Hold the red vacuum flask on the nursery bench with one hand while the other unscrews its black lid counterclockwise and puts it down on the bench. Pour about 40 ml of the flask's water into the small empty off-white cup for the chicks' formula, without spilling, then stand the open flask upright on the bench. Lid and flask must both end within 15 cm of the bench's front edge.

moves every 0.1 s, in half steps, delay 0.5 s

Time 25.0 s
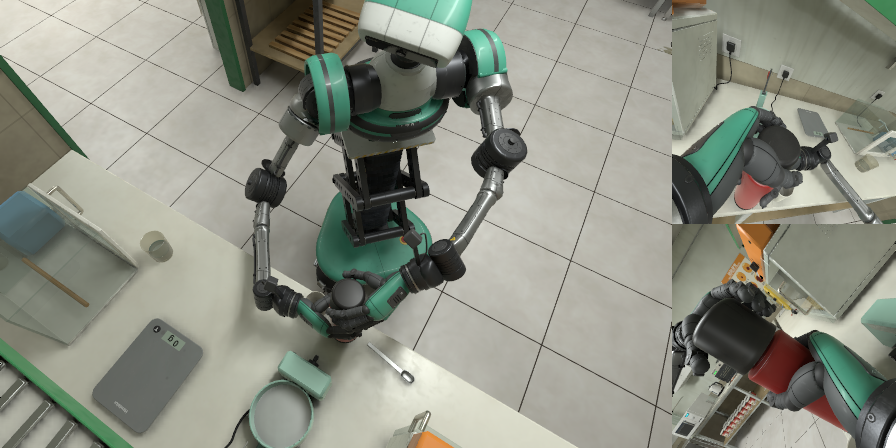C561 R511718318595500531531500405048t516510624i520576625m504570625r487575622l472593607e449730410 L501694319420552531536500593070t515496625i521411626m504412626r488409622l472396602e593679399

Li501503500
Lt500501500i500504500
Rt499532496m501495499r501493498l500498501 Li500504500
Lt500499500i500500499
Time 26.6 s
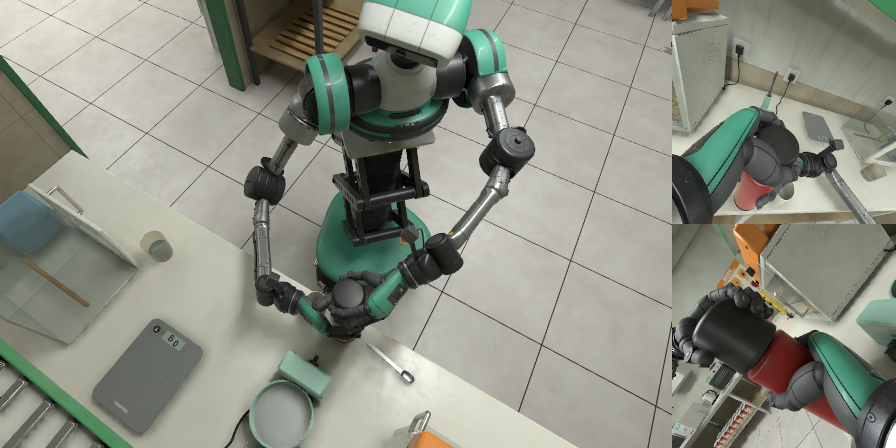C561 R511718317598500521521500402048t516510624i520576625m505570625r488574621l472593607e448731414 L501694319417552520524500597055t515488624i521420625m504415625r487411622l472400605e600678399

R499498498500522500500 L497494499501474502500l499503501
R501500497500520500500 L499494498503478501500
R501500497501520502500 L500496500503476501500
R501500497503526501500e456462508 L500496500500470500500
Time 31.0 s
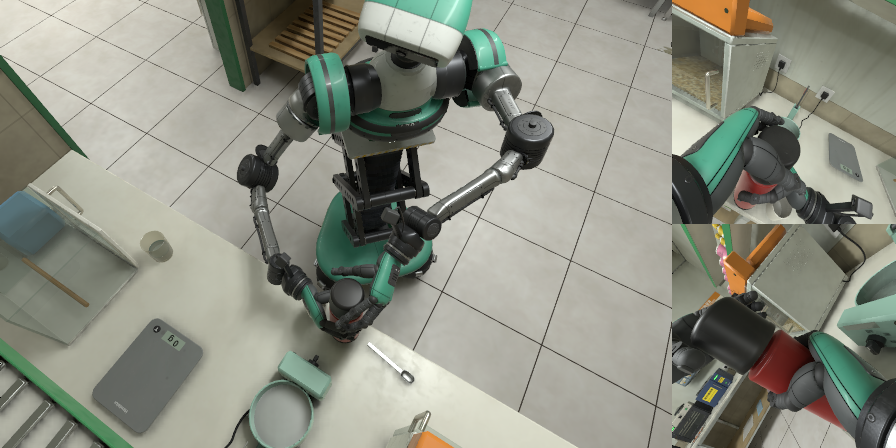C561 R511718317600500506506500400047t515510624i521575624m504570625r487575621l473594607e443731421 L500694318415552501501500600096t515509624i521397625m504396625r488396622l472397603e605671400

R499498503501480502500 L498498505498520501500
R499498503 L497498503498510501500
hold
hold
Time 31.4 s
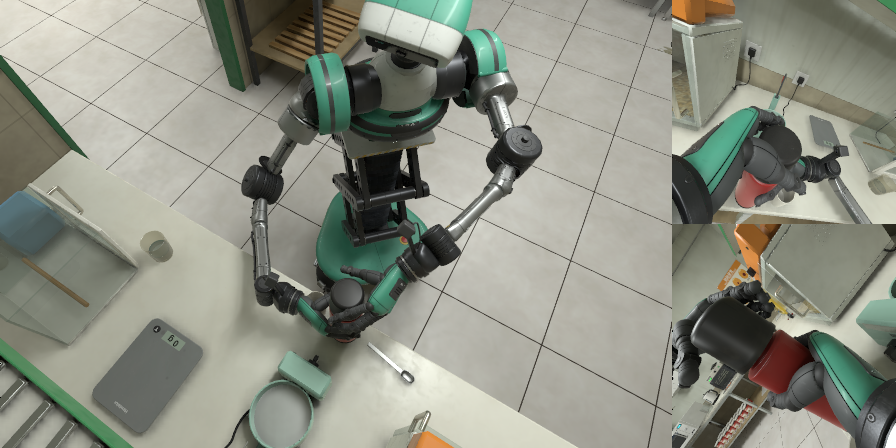C561 R510718319594500535535500406047t515510624i521575624m504570625r487575621l473594607e448728409 L501694320419552526530499596096t515509624i521397625m504396625r488396622l472397603e598679399

Li499501500
Rt501531496l499497501 Lt500496501i499503501m500503500r500503500
Lt500494500i500505500m500505500r500505500l500502501
Lt500495500i500505500
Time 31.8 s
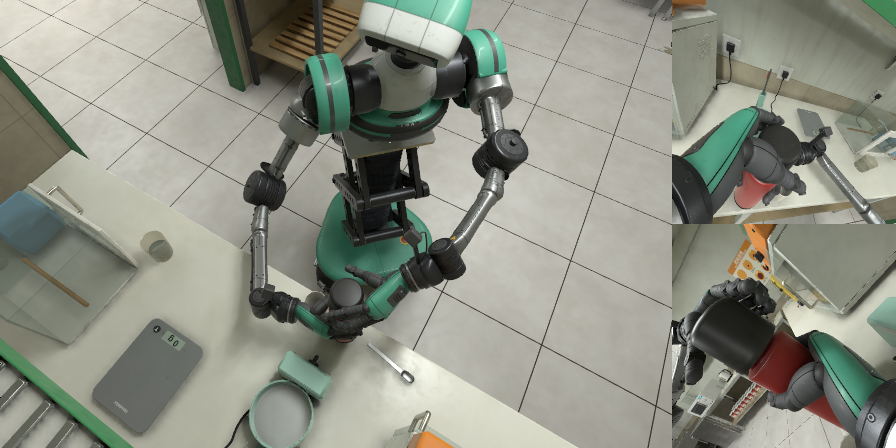C561 R510718319591500541541500409047t515510624i521575624m504570625r487575621l473594607e449726405 L501694320420552531536500593096t515509624i521396625m504396625r488396622l472397603e594680399

Lt500496500m500505500r500505500
Lt500495500i500504500m500505500r500505500
Lt500495500i500505500m500505500r500505500
Lt500496500i500505500m500505500r500505500l500497498
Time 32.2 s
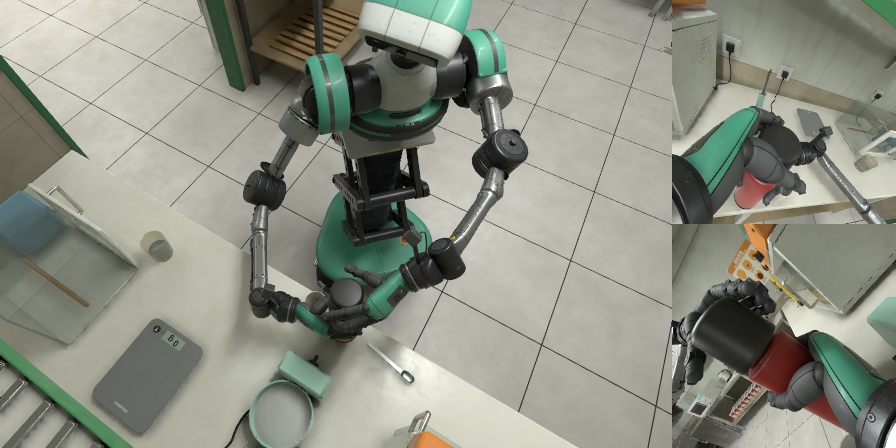C561 R510718319591500541541501409047t515510624i521575624m504570625r487575621l472593607e449726405 L501694320420552530536500593089t515504625i521401626m504400625r488400622l472398604e594680399

Lt500496500i500504500m500505500r500505500
Lt500495500i500505500m500505500r500505500
Li500505500m500505500r499500500
L501498502t500496500i500504500m500505500r500499500l500499500
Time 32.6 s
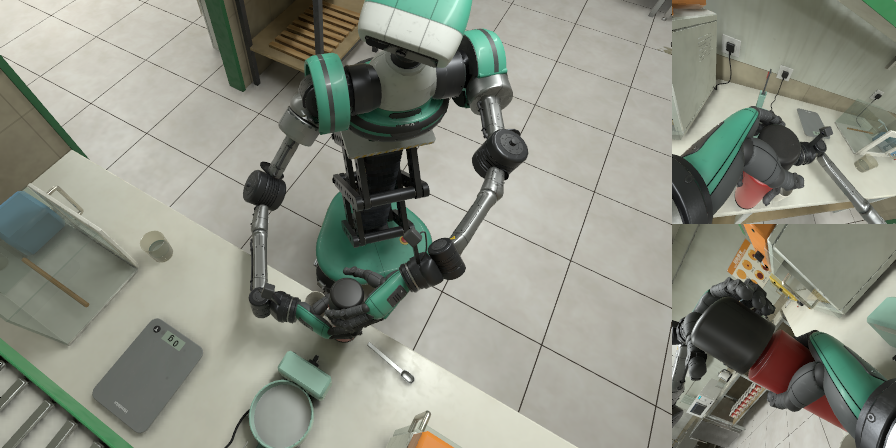C561 R510718319591500540540501409047t515510624i521575624m504570625r487575621l472593607e449726405 L501694320420552530536500593079t515499625i521406626m504405625r488405622l472399604e594680399

Lt500496500i500505500m500505500
Lt500496500i501500500m499500500
Lt500496500i500499500m500499500
R500500500 Lt500493500i500505500m500503500r500501500
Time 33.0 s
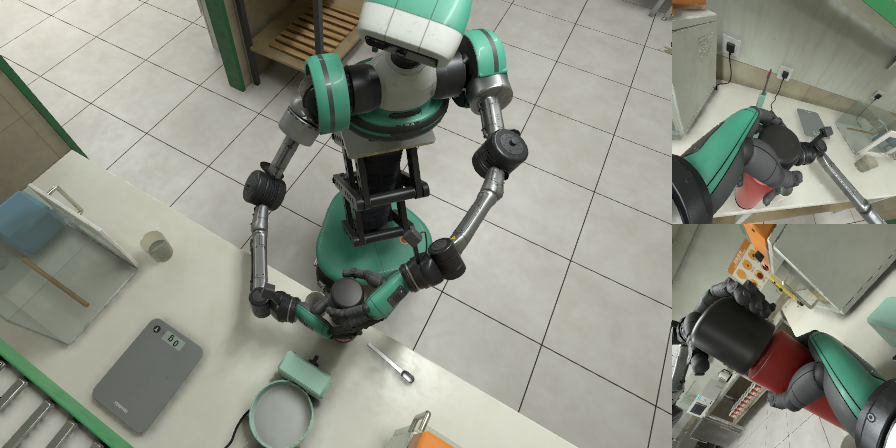C561 R510718319591500540540501409047t515510624i521575624m504570625r487575621l472593607e449726406 L501694320420552530536500593068t515494624i521412625m504411625r488409622l472396602e594680399

Lt501478497i499515499m500509499r500503500l500501501
Lt502464492i499523497m500514498r500506500l500502501
Lt503462490i499522497m500514497r500507500
R501500502500500500500 Lt503461489i500524496m500517497r500507500
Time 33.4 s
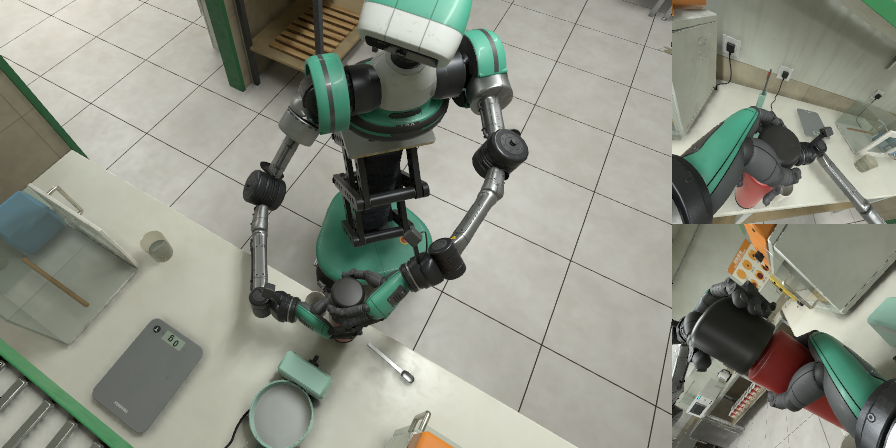C561 R510718319592500540540500408047t515510624i521575624m504570625r487575621l472593607e449726406 L501694320420552530536500593064t515491624i521413625m504411626r488408622l472395602e594680399

R500500500500504500500 L500498500500494500500i500524497e513488499
R500498500500508500500 L498498501502488499500t502462490r501507500e524482501
R502498499500514500500 L498498501502480499500
R502498499499520498500 L498498501500472500500
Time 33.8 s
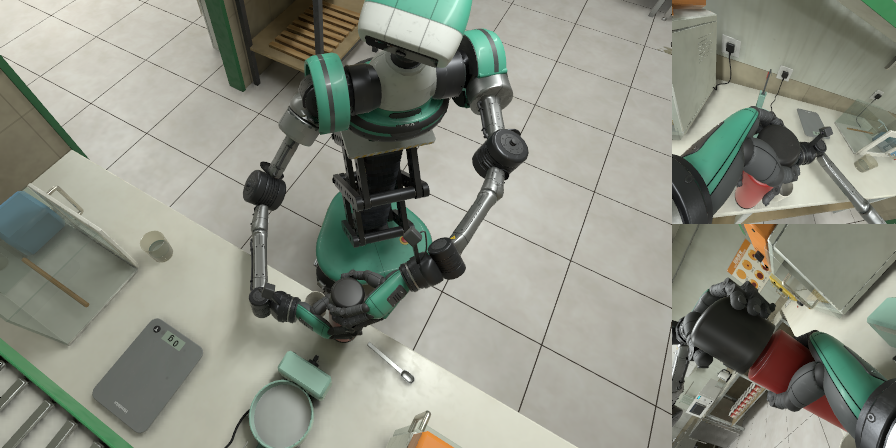C561 R510718319592500540540501408047t516510624i521575624m504570625r487575621l472593607e449726406 L501694320420552530536501593056t516486624i521416625m504413625r487409621l472397603e594680399

R502498499500524500500 L496496502499468498500
R500498500500526500500 L497496499500466500500
R500498500500524500500 L497494499500468500500
R500498500500522500500e492506518 L497494499500470500500e480406519
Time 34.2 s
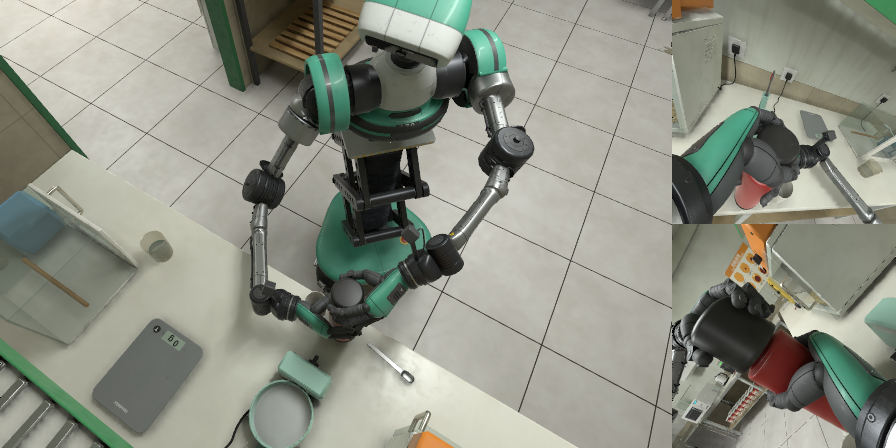C561 R510718319594500535535501406047t516510624i521575624m504570625r487575621l472593607e448728408 L500694320418552523527500596056t515486624i521417625m504414625r488409621l472397603e599677399

R500500500499520503500 L495494498498472501500e465412525
R503498501499518503500 L497494499501478502500e457424527
R503498501500516500500t499531496i499480497m501495498r501493499l500497501 L500494500501480502500
R503498501500518500500e487498521 L499494498500476500500e491488504
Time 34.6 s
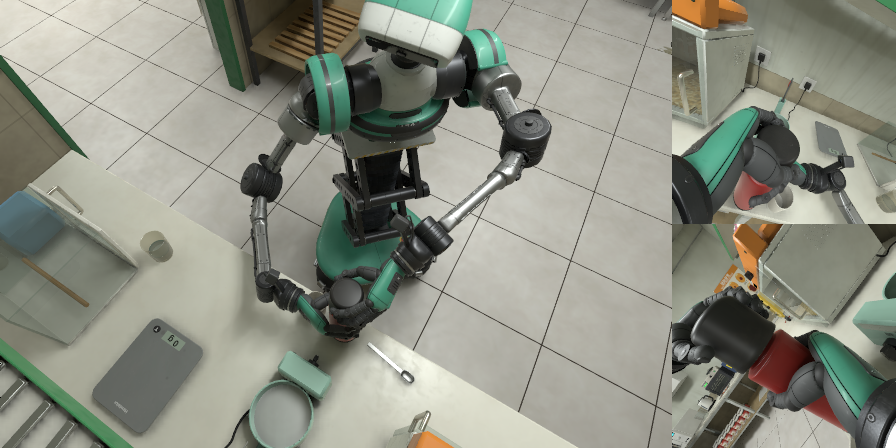C561 R511718318598500517517500402047t516511624i521575624m504570625r487575621l472593607e445730416 L500694319415553503504500600056t515487624i521417625m504414625r488410621l472397603e603663401

R502500499501522502500 L499494498500470500500
R502500499501524502500 L501494497501466502500e510532487
R502500499500526500500 L501494497499466503500e503534486
R502500499500526500500 L501494497498466501500e492526490
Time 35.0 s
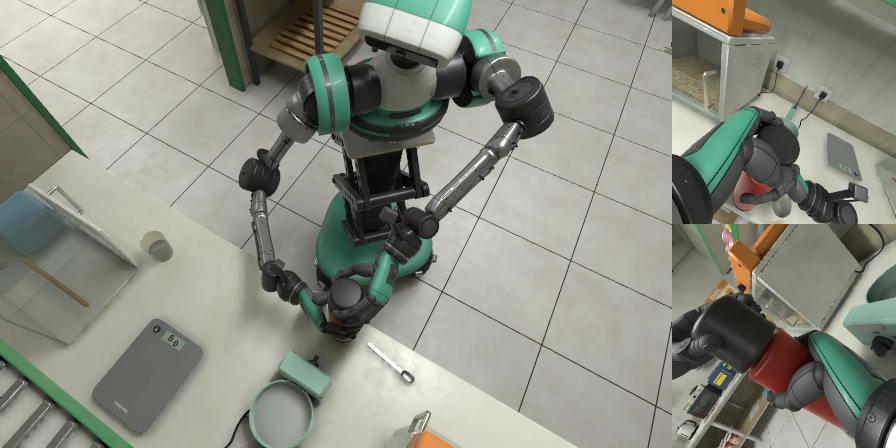C561 R510718317600500504504500400047t516511624i521576624m504570625r487575621l472593607e443731421 L500694318416553489487500599056t515487624i521417625m504414625r487410621l472397603e596648405

R500500500501526502500 L499494498500466500500e481526491
R504500500501524502500e468464501 L499496498501466502500e476528490
R510498502499522498500e505510513 L501496497501464502500e471526493
R506498504499524498500e557566533 L501494497500464500500e463526494
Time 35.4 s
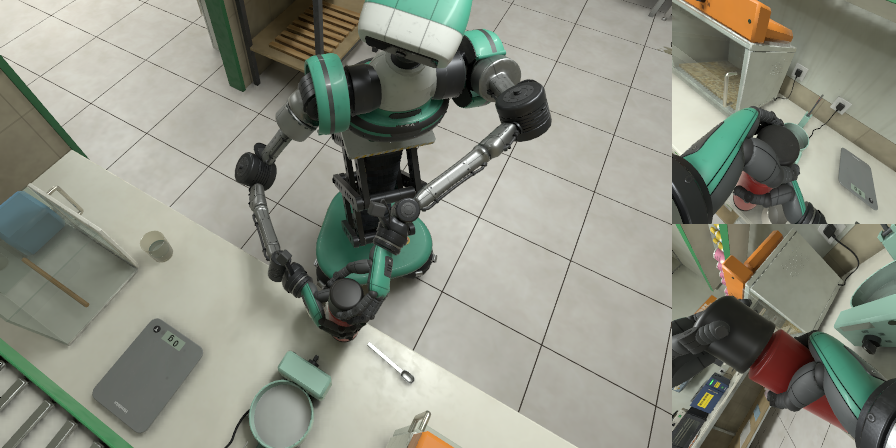C561 R510718315599500486486500401047t516511624i521576625m505570625r488575622l472593607e439730426 L500694317420553470465500594056t515487624i521417625m503414625r487410621l472397603e597652404

R498500501498528501500e582586541 L499496498500466500500e459528495
R495500498499528503500i500481497l501498501e585576536 L499496498501466502500e455530497
R497500499501526502500t498530496i500479496r501492498e580560530 L499494498500468500500e452528500
R497500499501524502500e564542523 L499494498500472500500e458526503
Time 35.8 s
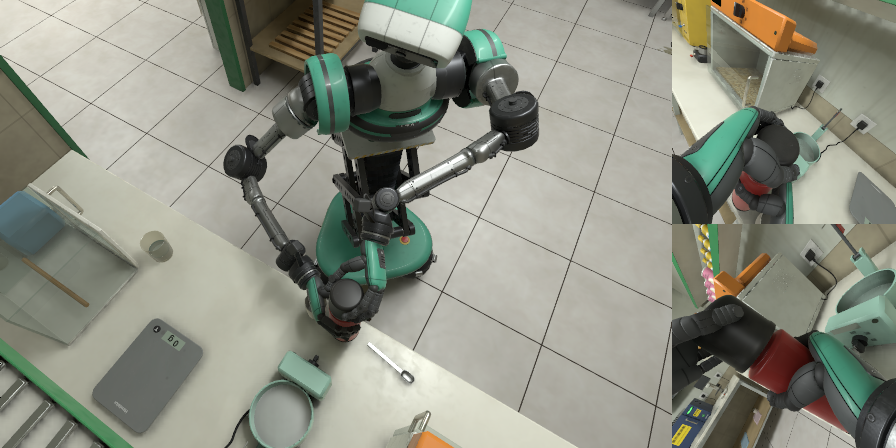C561 R511717315595499468468500405047t516511624i520576625m505570625r488575622l472592607e435726428 L500693316432553449440500580056t515487624i521418625m503414625r487410621l472397603e592657402

R498500501501518502500e536520513 L500496500501478502500
R500500500500510500500e509506505 L502498499501486502500e479514502
R500500500e491496499
R500500500499502503500e486492497
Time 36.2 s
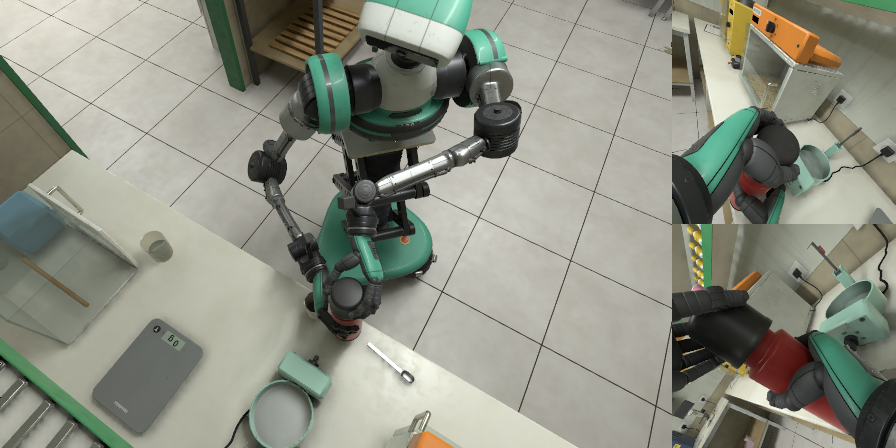C561 R511718314588499453453500412047t516511624i520576625m505570625r488575622l472593607e451741435 L501692315444552436425500566056t515487624i521418625m503414625r488410621l472397603e583663401

Re486492497
Re486492497 L500504500
R500500500500502500500t496530496i500480497l502498501e486492497
Re482488494 L500502500t502461490i498523497m502516497r500507500
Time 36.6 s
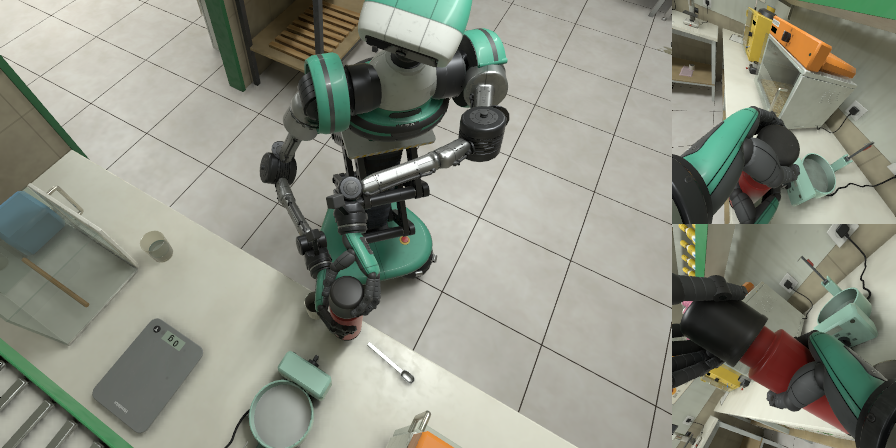C561 R511718314585499447447501415047t516511624i520576624m505570625r488574621l472593607e453742436 L501690315451552430418500558056t515487624i521418625m503414625r488410621l472397603e579666402

Re480486493
Rr500493499l501498501e480484493
Re480484493
Rl501503499e479484491
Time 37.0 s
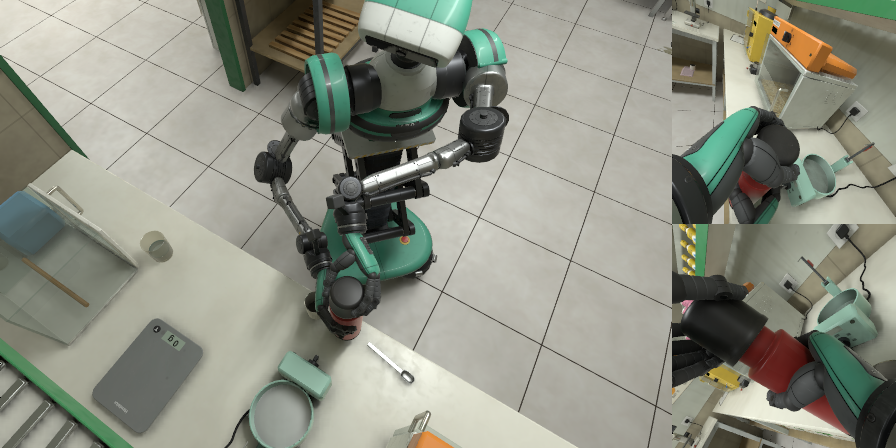C561 R511718314584500446446500416047t516511624i520576624m505570625r488574621l472593607e450740435 L501690315451552430418500558056t515487624i521418625m503414625r488410621l472397603e579666402

Rl502505498e479484491
Re479482491
Rt495530496m500496499r501493498l501504498e478478490
Rl500506496e476474488
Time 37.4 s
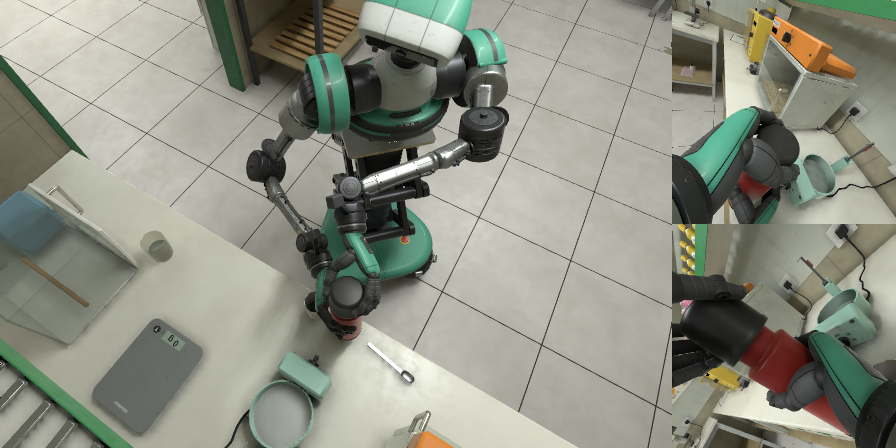C561 R511718314585500447447501415047t517511624i520576625m505570625r488574622l472597606e445736433 L501690315451552430418500558056t515487624i520417625m504414625r487410621l472397603e579665402

Rt496531496m500495498l499501500e472470486
Re469462483
Re463448474
Rt498531496l500501499e424334417
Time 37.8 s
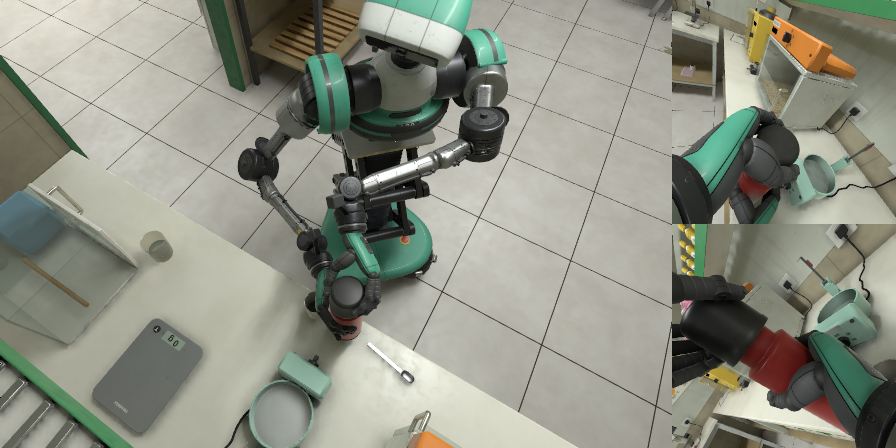C561 R511718314584500446446501416047t516511624i520576625m505570625r488575622l473602604e440732431 L501690315451552430418500558056t515487624i520417625m504414625r487410621l472397603e579666402

Re442360429
Re449370435
Rr500493498l500499501e449370435
Re449370435
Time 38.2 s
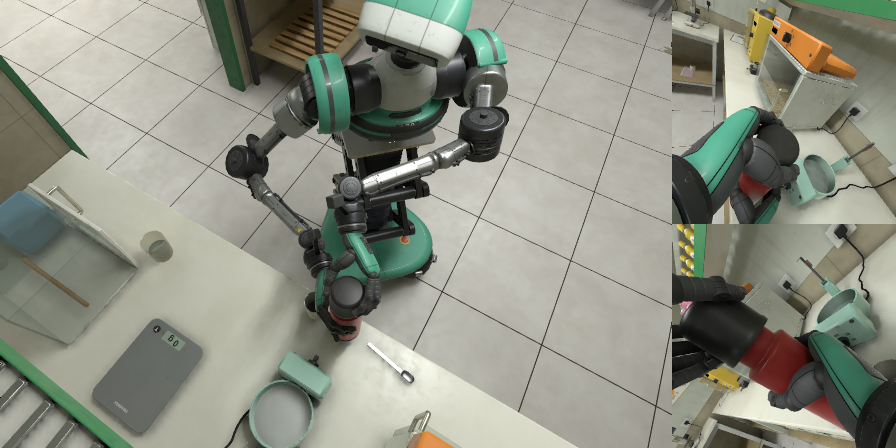C561 R511718314584500446446501416047t515511624i520576625m504570625r488575622l472603603e433723427 L501690315451552430418500558056t515487624i520417625m504414625r487410621l472397603e579666402

hold
Rl500501499
L500498500
Rl501500500 L499490498
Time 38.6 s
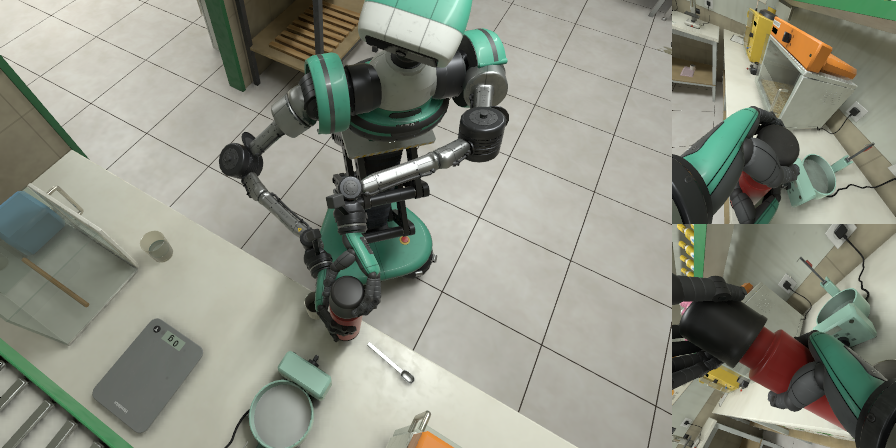C561 R511718314584500446446501416047t515511624i520576625m504570625r488575621l472604602e432721426 L501690315451552430418500557056t515487624i520417625m504414625r487410621l472397603e579666402

L499474498
L500454500
Rt499531496l499501500 L502444499
L508442494
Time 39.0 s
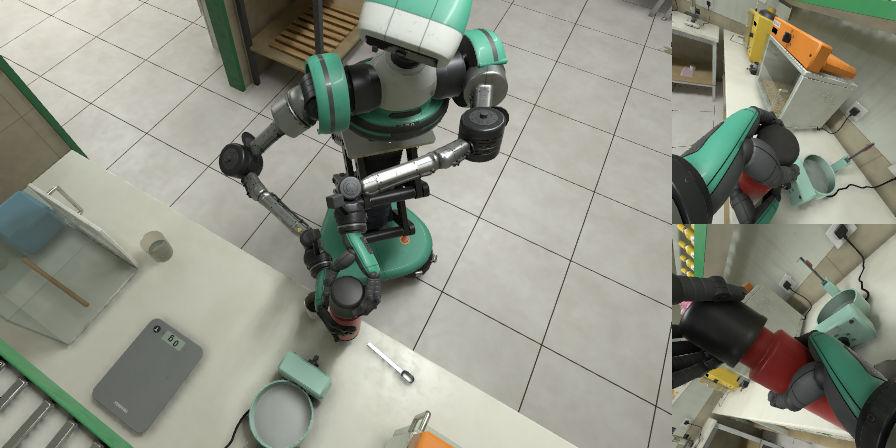C561 R510718314584500446446501416047t515511624i520576625m504570625r487575621l472604603e432721426 L501690315451552430418500558056t515487624i520417625m504414625r487410621l472397603e579665402

L525452483502502499500
L550468470500506500500
L573484457501508502500t500461490r501507500
L588494446501508502500
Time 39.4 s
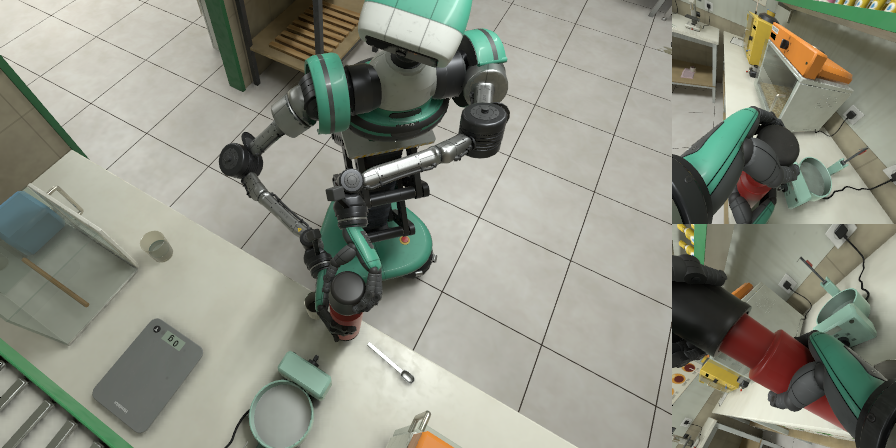C561 R511718314584501446446501416047t515511624i520576625m504570625r487575621l472604602e432721426 L501681315451552430418500557056t515487624i520417625m504414625r487410621l472397603e578661403

L590506445500508500500
R500500500 L582522448500508500500
L576542453500508500500
L567562459
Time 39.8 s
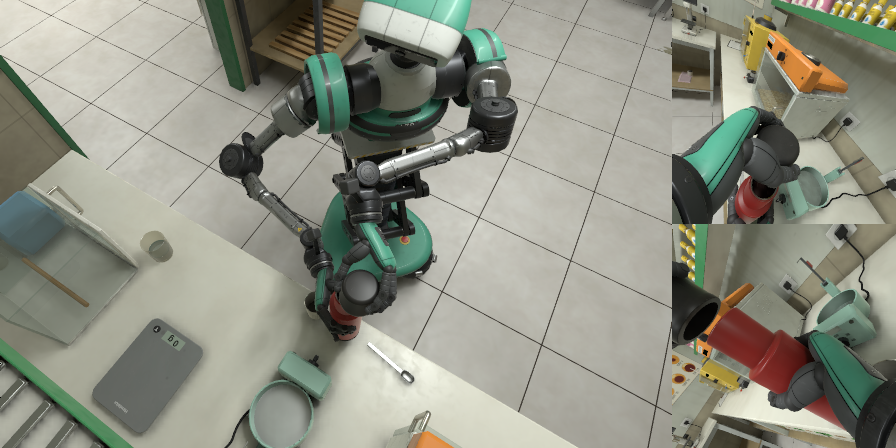C561 R511718314584501446446501416047t515511624i521576625m504570625r487575621l472604602e432722426 L511673308449552432420500560056t515487624i520417625m504414625r487410621l472397603e586659402

L560576462500504500500
L558580463500504500500
L559582465500504500500
L559582465500504500500
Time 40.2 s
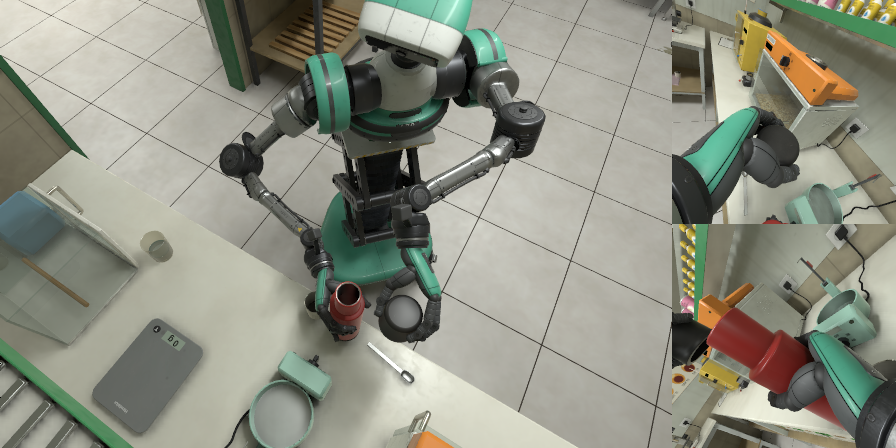C561 R511718314584501446446500416047t515511624i521576625m504570625r487575621l472604602e432722426 L529678297445552435424500565056t515487624i520417625m504414625r487410621l472397603e600663401

L558582463500504500500
L558582463500504500500
Rt500531496m500495498 L553582467
L544580475498502501500
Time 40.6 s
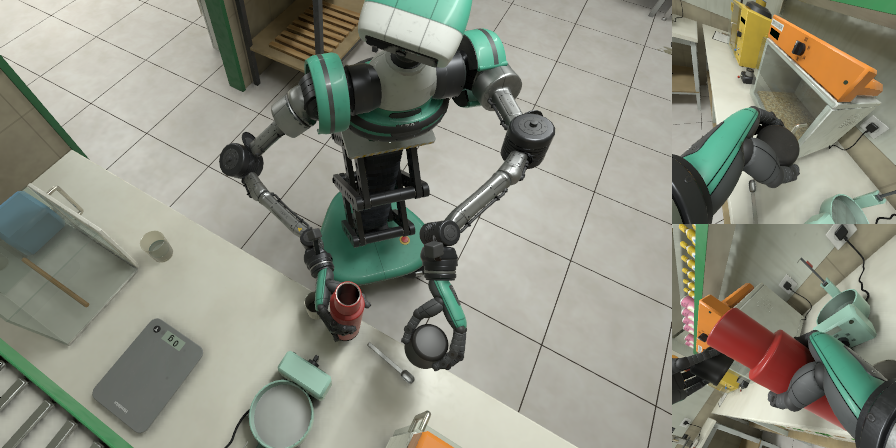C561 R511718314584501446446500416047t515511624i521576625m504570625r487575621l472604602e432722426 L542696289442552437426500567056t515487624i520417625m504414625r487410621l472397603e607671400

L530580483
L516578491
L505576496499500498500
L501572497
